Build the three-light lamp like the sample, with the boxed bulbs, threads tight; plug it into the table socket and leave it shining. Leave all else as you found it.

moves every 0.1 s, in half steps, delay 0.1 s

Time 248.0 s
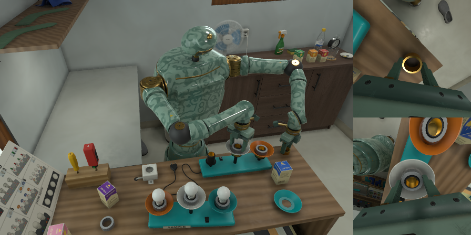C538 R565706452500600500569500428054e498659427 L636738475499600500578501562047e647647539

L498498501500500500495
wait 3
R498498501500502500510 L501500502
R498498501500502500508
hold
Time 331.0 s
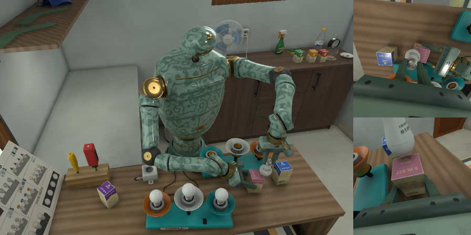C538 R579729418585553499499500400054e464706440 L589699419500600500400500501026e610634489

hold
R500500500500500500518
hold
hold
hold
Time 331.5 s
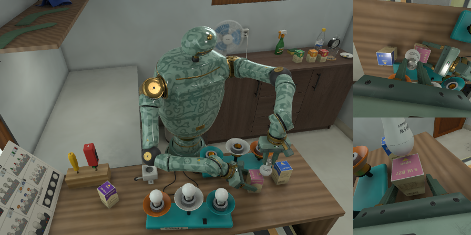C538 R579729418585553499499500400072e464706440 L589699419500600500400500501026e610634489

R499498503 L500478500496504500500
L499442498487510500500
L496422502474518502500
L495424507464524505500
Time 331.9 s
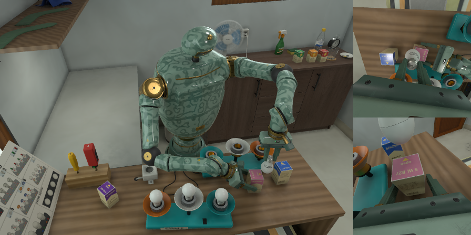C538 R579729418585553499499500400072e464706440 L589688418500599489400501509026e615628493

R496476500 L491432513457528508500
R485434501 L488438520456532511500
R477400503499498498500 L482442527457532513500
R474386506501492493500e474460466 L480444535456530516500
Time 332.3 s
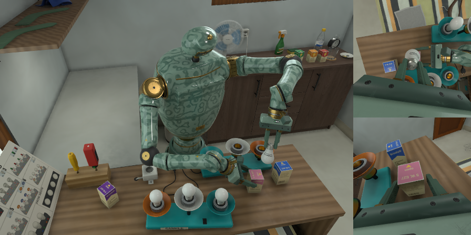C538 R576716418585552499499500400072e461702437 L586674422487590459405500531026e630627508

R471384513502486486497e468462472 L478450540457530517500
R462382522501480479500e460470482 L478454545459532521500
R453382531501476475500e457476490 L475456548461532524500
R447386538504476473500 L474460554462532526500
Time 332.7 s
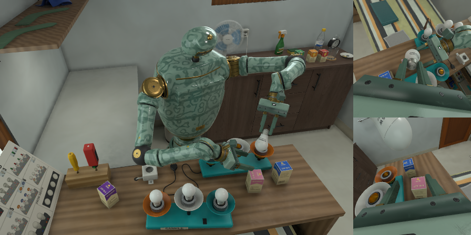C538 R568691422591540511512500401069e453695432 L581664431463570439415501552026e641636526

R445390542505476475500 L473464557464532527500
R440392546505476475500 L474468558466532531500
R439392551507476474500 L473470561467532532500
R439396556509474473497 L474472563468532534500
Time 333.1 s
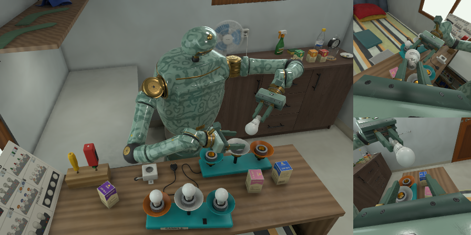C538 R555668432593522528529500404069e444692433 L575656444436542436429501571026e647649541

R441402566510474475500 L475472565472532537500
R450408577510476475500 L475474565473532539500
R475436575510480479500 L478480558477528534500
R511476557506486486500 L485486546483522529500
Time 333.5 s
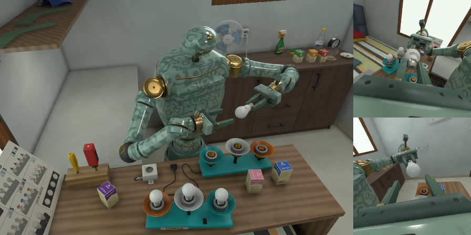C538 R546650447590504544544500410066e442694434 L570650458416510447446501584026e647663551

R525498532503492492500 L490492530490516521500
R514502513503496496500
L498498501499502503500
R498498501 L498498501
